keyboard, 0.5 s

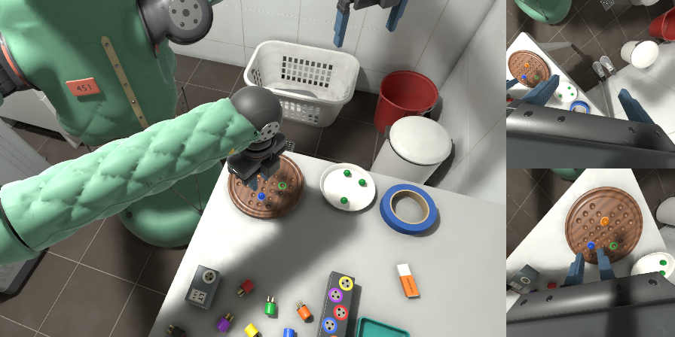R -13 598 335, 1 100 0, 71 0 71, 24. L 207 422 570, 0 100 0, 93 0 36, 110. Camera 687, -4 85 52, 100 4 0

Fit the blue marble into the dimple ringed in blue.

R> a13 r53 w13 z81
